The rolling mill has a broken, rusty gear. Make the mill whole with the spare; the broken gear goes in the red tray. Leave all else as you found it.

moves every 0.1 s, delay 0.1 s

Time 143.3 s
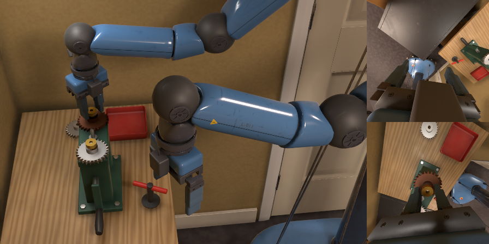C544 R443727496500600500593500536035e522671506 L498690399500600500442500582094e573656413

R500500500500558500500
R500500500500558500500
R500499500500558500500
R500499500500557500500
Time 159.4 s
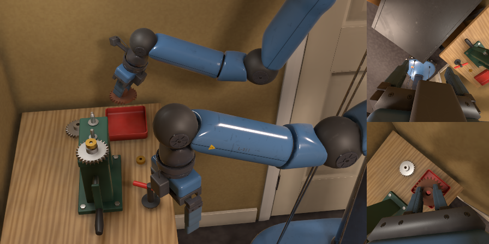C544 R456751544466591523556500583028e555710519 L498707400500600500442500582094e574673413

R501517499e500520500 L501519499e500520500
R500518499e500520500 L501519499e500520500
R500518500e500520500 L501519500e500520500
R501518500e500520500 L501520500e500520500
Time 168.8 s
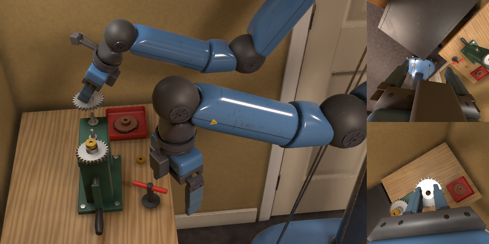C544 R440718498453588512524499597029e544688506 L498690399500600500442500582094e573656413

R503507496
R501502499
hold
hold
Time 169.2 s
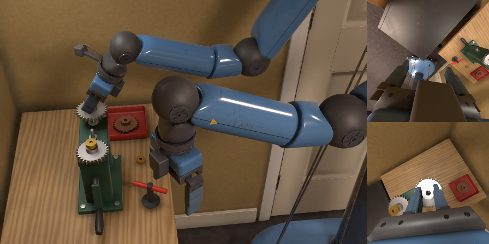C544 R441721497453587512523499597029e545688506 L498690400500600500442500582094e573656413

R500501500499500500500
R500505501499500499500
R500507501
R500507500
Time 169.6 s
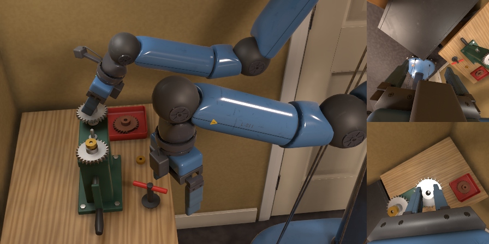C544 R441724497454588511522500597029e545688506 L498690399500600500442500582094e573656413

R501509500
R502510500
R502510500
R501510500
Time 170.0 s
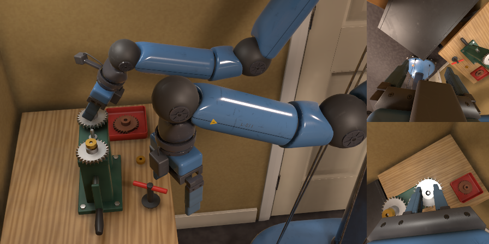C544 R441729497453588511523500597029e546689506 L498690400500600500442500582094e573656413

R501506500
hold
hold
R501500500500500500512
hold
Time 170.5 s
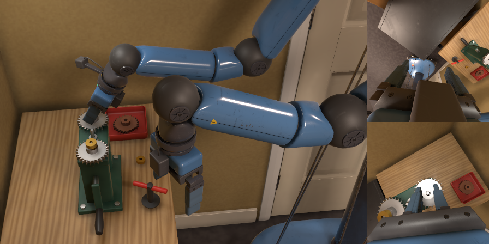C544 R441731497453588511522500597029e546689506 L498690400500600500442500582094e573656413

hold
hold
hold
hold
R500493500
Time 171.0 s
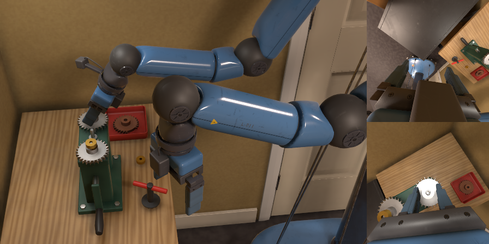C544 R441731497453588511522500597041e546689506 L498690399500600500442500582094e573656413

R500481500
R506475502499501499500
R516479505498501497500
R530494509497503494500
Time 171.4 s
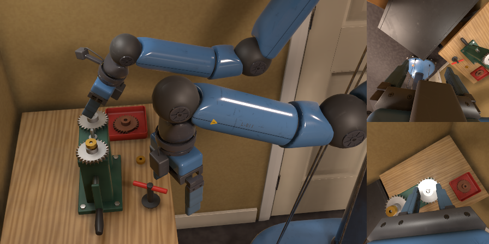C544 R444722498455589510523501597041e547689507 L498690399500600500442500582094e573656413

R545512514496505491500
R549530515495507488500
R543547512494508486500
R532558508494508485503
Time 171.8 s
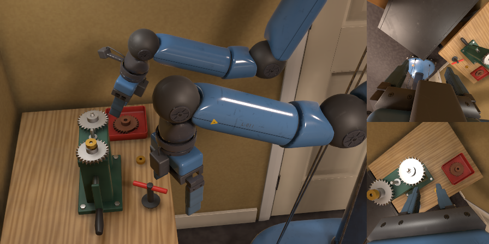C544 R463734503471596506533504594041e558694510 L499690400500600500442500582094e573656413

R522563505495508485500
R514564503496508486500
R509562501497507487500
R506550500497505490500
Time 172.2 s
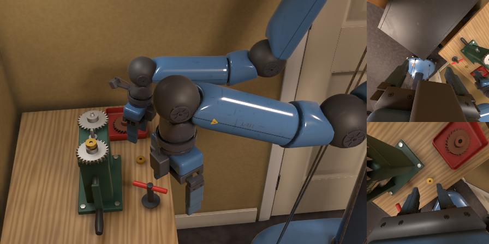C544 R471763504493600502544501590044e553693511 L498690399500600500442500582094e573656413

R504534500498504494500
R503519500499502497500
R501508500500501498500
hold
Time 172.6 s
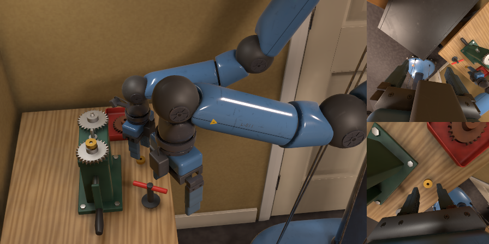C544 R472773504501600500548500588044e547690511 L498690400500600500442500582094e573656413

R500500500
hold
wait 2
R500509500
R500519500
